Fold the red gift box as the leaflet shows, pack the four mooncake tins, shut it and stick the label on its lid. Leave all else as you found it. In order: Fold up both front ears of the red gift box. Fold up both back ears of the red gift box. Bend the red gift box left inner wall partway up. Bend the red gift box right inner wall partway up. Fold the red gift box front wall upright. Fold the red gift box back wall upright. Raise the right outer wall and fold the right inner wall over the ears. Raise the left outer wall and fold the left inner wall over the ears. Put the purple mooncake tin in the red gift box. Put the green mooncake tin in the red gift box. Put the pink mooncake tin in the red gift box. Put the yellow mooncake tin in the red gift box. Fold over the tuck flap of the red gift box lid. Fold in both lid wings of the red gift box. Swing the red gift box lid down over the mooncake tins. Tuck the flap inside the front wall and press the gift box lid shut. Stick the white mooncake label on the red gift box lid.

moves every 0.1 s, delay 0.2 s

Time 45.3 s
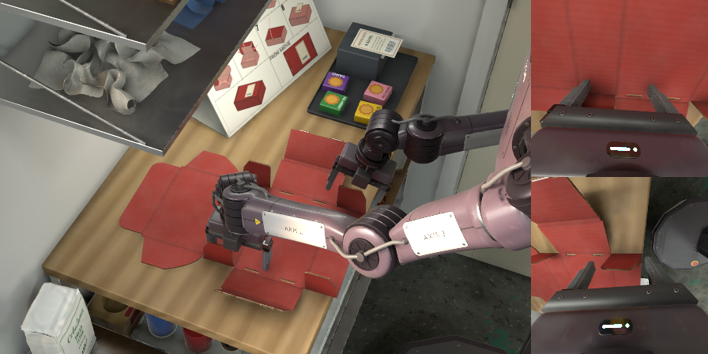C549 R545817509479598507592522468092e644756507 L487828475500600500594500467105e544737421

R493500503
R492500503 L506519497
R490498504
R489495504
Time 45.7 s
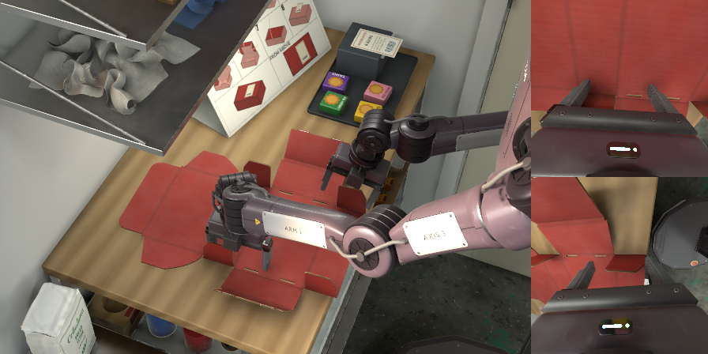C549 R543818510481598506593520468092e641756507 L487828475500600500594500467105e544737422

R489492504
R487489504
R485488505501500502500
R483487506502500504500
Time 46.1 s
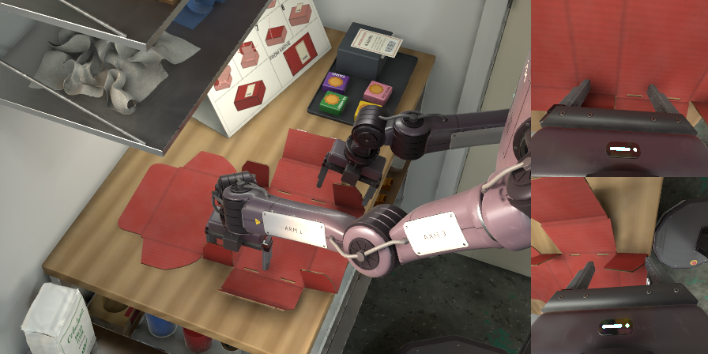C549 R540815511482598506593519468092e638757508 L487828475500600500595500468105e544737422

R481488507
R478489508501500504500
R477492508501500504500
R480495506501500504500
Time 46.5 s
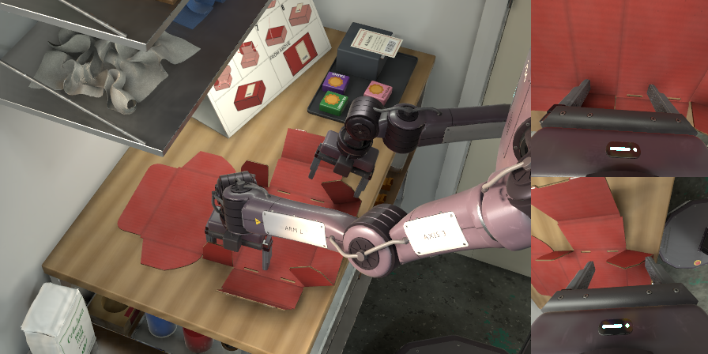C549 R534810513479598507592522468092e634757510 L487828475500600500595500469105e544737422

R501497497501500504500
R524499486501500504500
R533507472502500505500
R529517461502500505500
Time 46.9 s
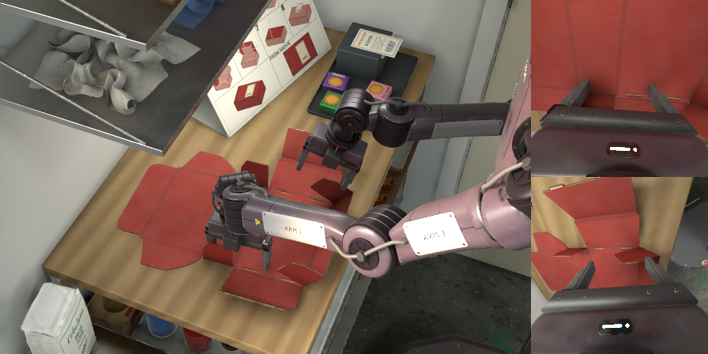C549 R533807513475597508591526469092e637757511 L487828475500600500595500469105e545737421

R516527462502500505500e511496516
R501532469502500506500e498500504
R485523484502500506500e490503495
R475510496501500505500e485504492
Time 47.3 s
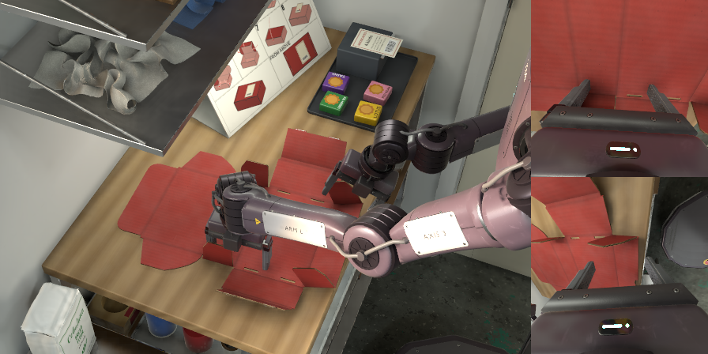C549 R543816498467594512589535470092e643755517 L487828475500600500595500469105e544737422

R472499504
R473493508499500498500
R470495511498500493500
R469505511496500488500
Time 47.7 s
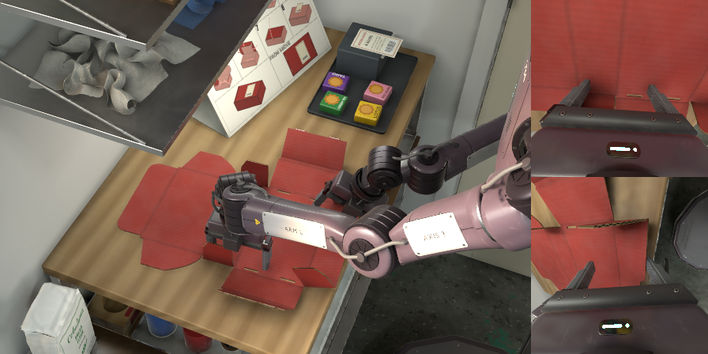C549 R534819496463592513587539470093e636757514 L487828475500600500595500469105e544737422

R475513510494500484500
R483517507493501481500
R490518504493500481500
R495517502494500483500
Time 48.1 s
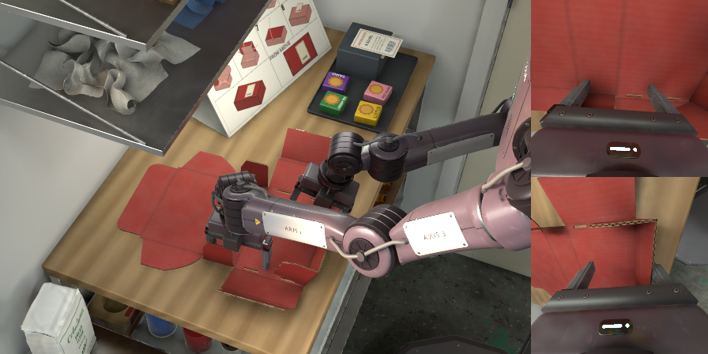C549 R524822499483598506593518468092e618757505 L487828475500600500595500469105e545737422

R498513501496500489500
R500509501
R501508501
R502511501
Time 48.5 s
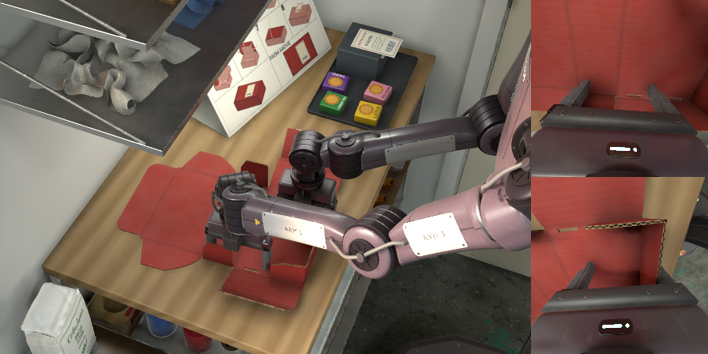C549 R522827500503600499595497468091e608755502 L487828475500600500595500469105e544737422

R504513500
R504515500
R504516500
hold
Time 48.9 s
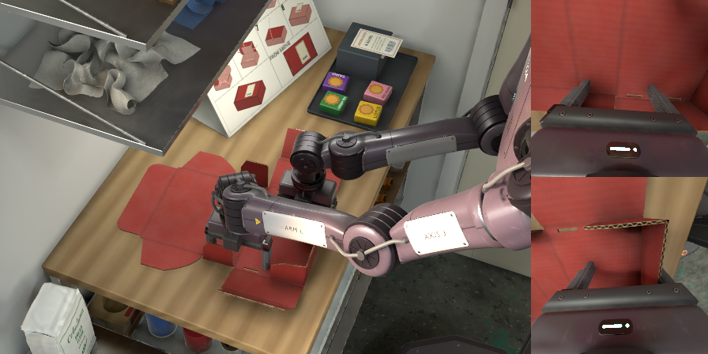C549 R522828500500600500595500467092e609755502 L487828475500600500595500469105e544737422

hold
hold
L505504499
L501490500500501500495
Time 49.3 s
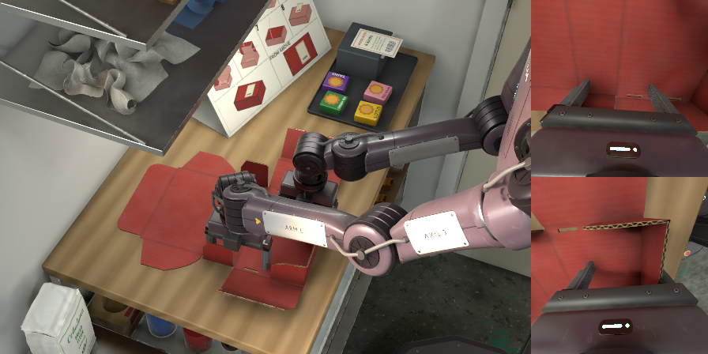C549 R522828500498600500594502467091e610755502 L487828475500600500595500469105e544737422

L487482503501500504500
L474481504503500506500
L478489496502500504500
L486496487501500502500
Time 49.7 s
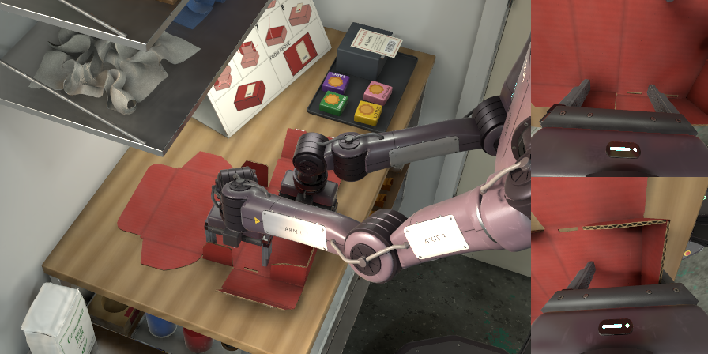C549 R522828500498600500594502467091e610756502 L486824476498600500595502469104e545739420

L498500488
L507501493
L509502496
L508502497
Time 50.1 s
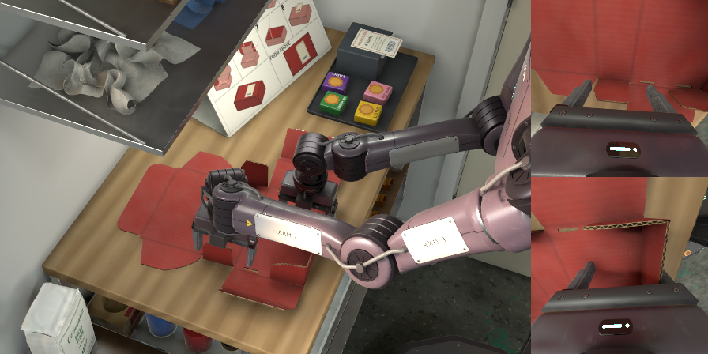C549 R522828500498600500594502467091e610755502 L480821472494600503595507469100e545740415

L509500497
L509496497499500499500
L510494495498500498500
L512492495498500496500
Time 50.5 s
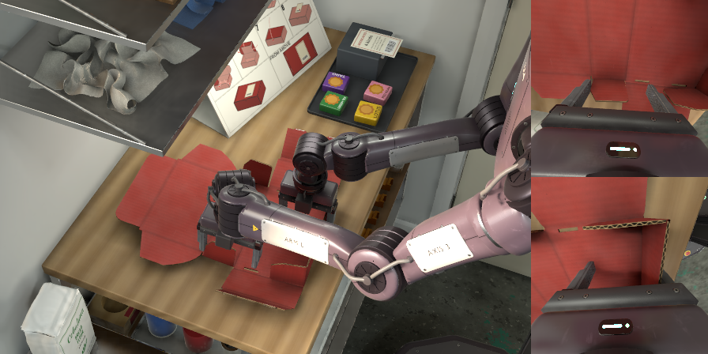C549 R522828500498600500594502467091e610755502 L482819472492600503595509469101e547742413

L516490494498500493500
L519489493497500492500
L522490493497500491500
L525493492497500491500
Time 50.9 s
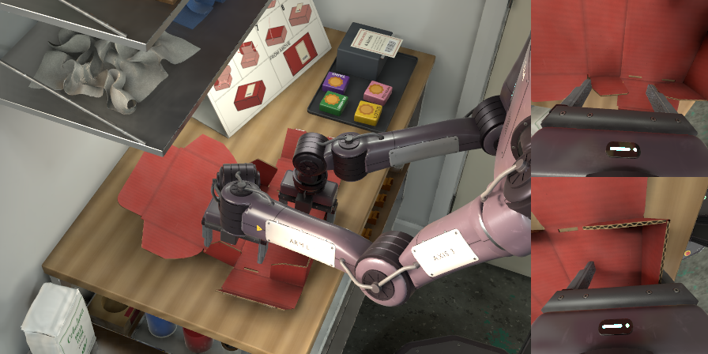C549 R522828500498600500594502467091e610755502 L486813470496600502595504469101e551744414

L526497491497501492500
R505514500 L525501491497500493500
L522505492
L519509493499500498500
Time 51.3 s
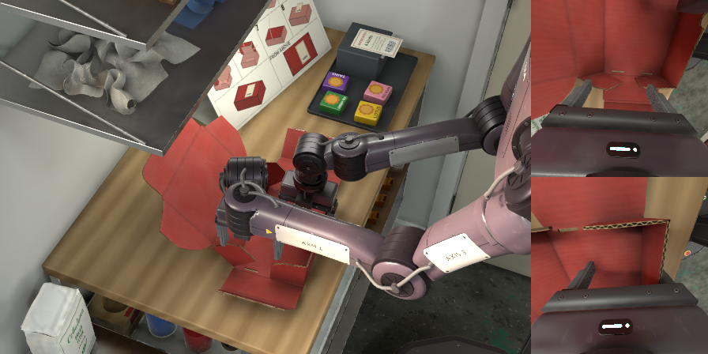C549 R522828500498600500594502467091e610755502 L496808467504600499595496469100e559748419

L514512495500500501500
L509513497501500502478
L505513498
L503512499499500499500
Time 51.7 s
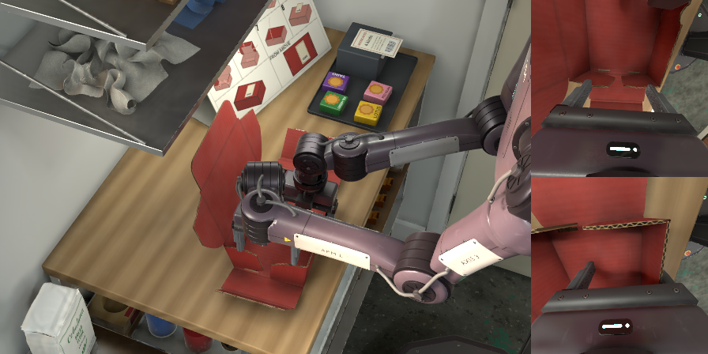C549 R522828500498600500594502467091e610755502 L503810465502600499595498469100e565751415

L502512499499500498500
R505512500
R505501501499499495500
R504487502500498498500
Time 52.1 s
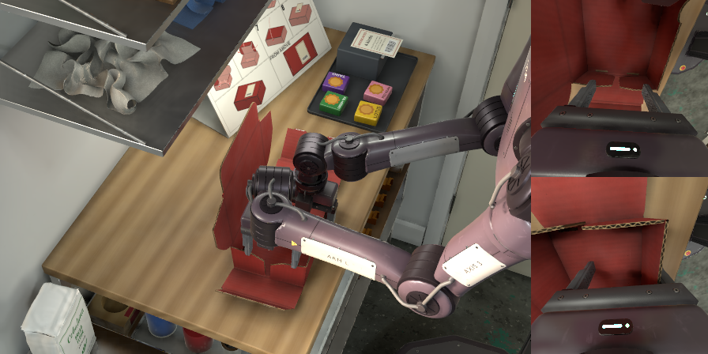C549 R522828500498600500594502467091e610755502 L504811465500600500595500469078e566752413

R503468502501499504500
R505454500503499510500
R508447501506500516500
R509446504507500522478
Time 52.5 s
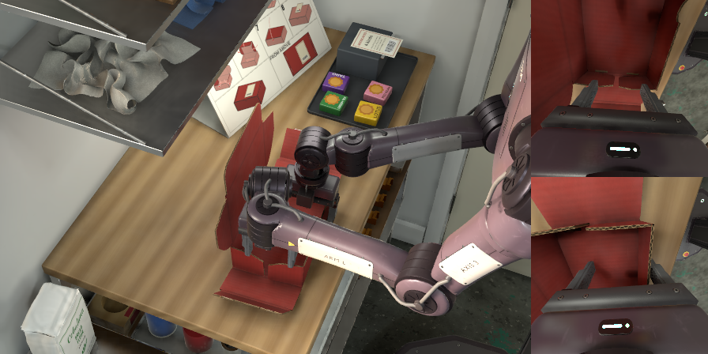C549 R522819500494600502595507468092e617757506 L503811465500600500595500469078e566752414

R513457520506499520500 L503507499
R516471539505499516500
R515485551503500511500e545495493
R514495556503500508500e537497470
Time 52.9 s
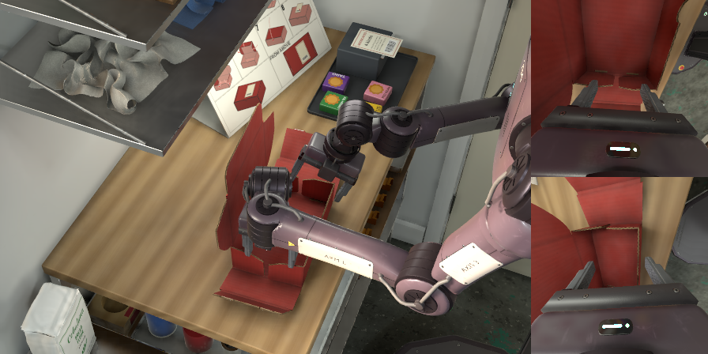C549 R527798507465593511589536471086e635756519 L503811465501600500595499469078e566752414

R514502558503500506500e523498454
R515508558503501506500e508497449
R514515556502501506500e495497455
R512523550503500506500e488499470
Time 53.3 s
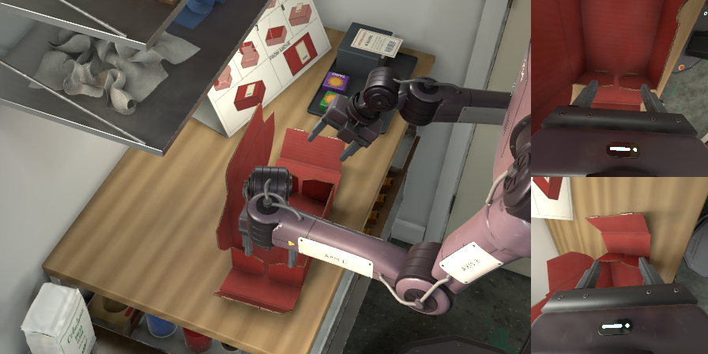C549 R533797531454588514584548473070e646755500 L503811465501600499595499469078e565752414

R508535532503500509500e495499486
R503543514503500510500e504498496
R499538500503500508500
R497528492503501505500
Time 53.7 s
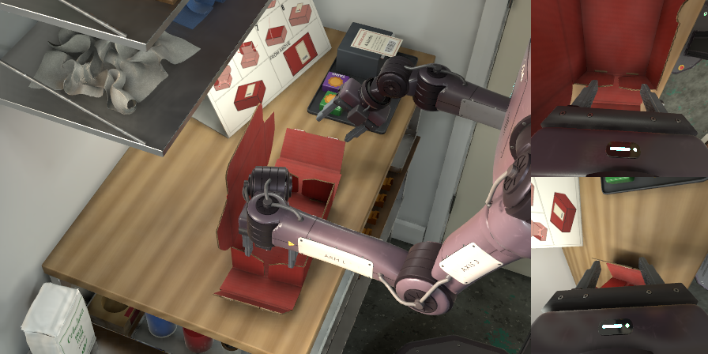C549 R538809549445581517577558474070e644754492 L503811465501600499595499469078e566752414

R497518491
R498510494501500501500
hold
hold
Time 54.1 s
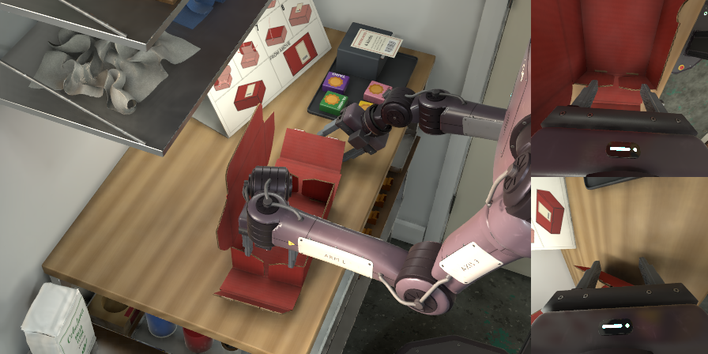C549 R536820547440577520573564476070e644754491 L503811465501600499595499469078e565751414

hold
hold
R494500490
R488500480
R486498476500499500500
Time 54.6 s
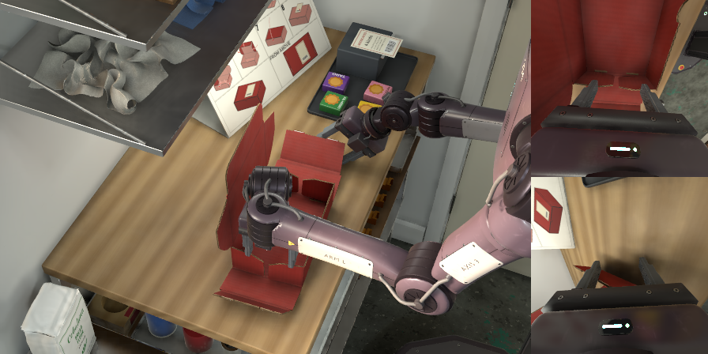C549 R536821546439577520573564476070e644754491 L503811465501600499595499469078e565751414

R487495477e501501502
R490489480502497500500e507501511
R492484480503495499500e508500509
R491482477504492498500
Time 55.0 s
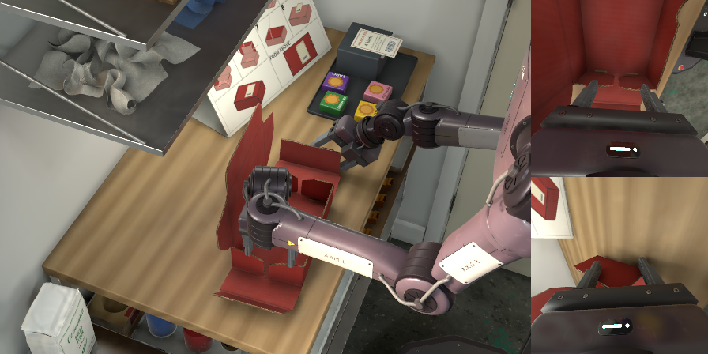C549 R531819538439577521573564477070e645754491 L503811464501600499595499469078e565751414

R491483475506490498500
R490486472507489498500
R490490470508488497500
R490494468509486497500
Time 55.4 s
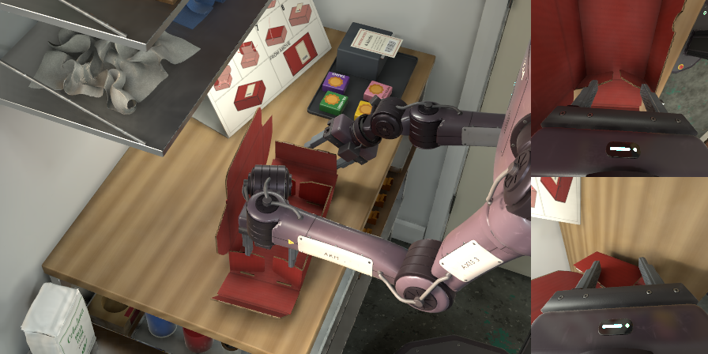C549 R528811531439576521577563492069e647754495 L503811465501600499595498469078e565751414

R491499469510484496500
R492504473511482495500 L502507500
R492508477512481494495
R491512483512480494500
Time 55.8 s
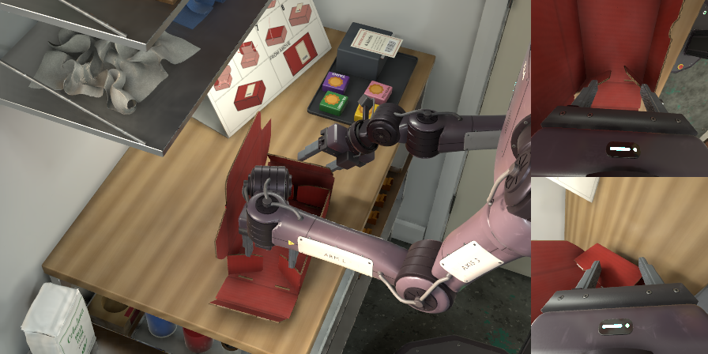C549 R525806521439576522579558520069e646755501 L503812464501600499595498469078e565751414

R490515488512479494488
R489509495513480495500
R493504496514480494489
R494504497514480494500
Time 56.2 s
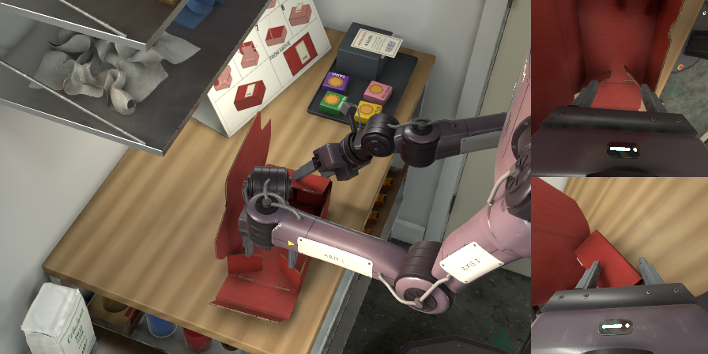C549 R521809516441578520573542554059e642756511 L503812465501600499595498469078e565752414

R493504497514480494500
R491505498513480493500
R489507500513480492500
R487508502511483492500
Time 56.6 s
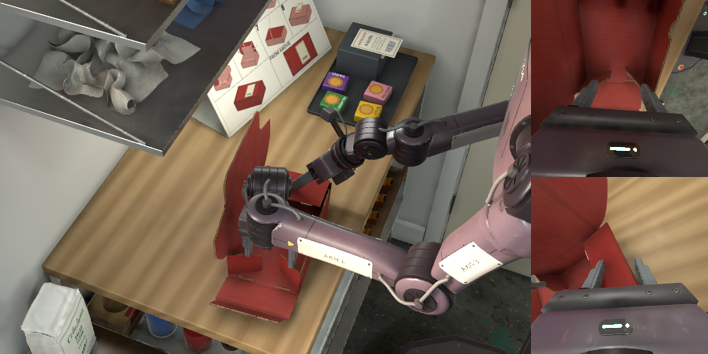C549 R518811514442579519555522580055e637756519 L503812465501600499595499469078e565752414

R487511503508486493495
R488518504506489494500
R490525506505493494483
R492530511
